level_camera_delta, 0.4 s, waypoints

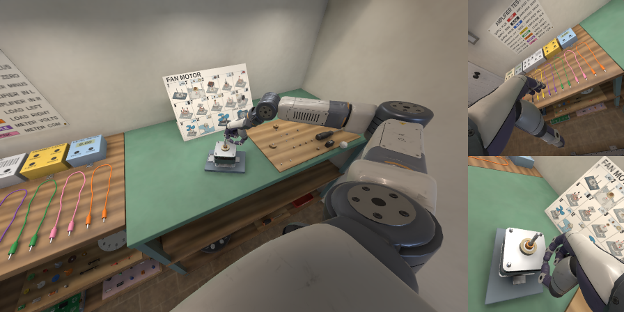R 1 450 495, -8 99 -8, -83 -2 55, 0, tips 17 36 106, 20 55 108, 7 43 68, -10 40 60, -21 40 54. L -518 226 -49, 0 100 0, 59 0 -81, 96, tips 15 12 123, 21 -106 124, 4 -106 125, -13 -107 122, -28 -104 102. Base. Camera 530, 0 73 69, 100 0 0

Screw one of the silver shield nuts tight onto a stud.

R502501500493586493500t501507496i500494496m500500497r500501497l500501497 L500500500 B500500500
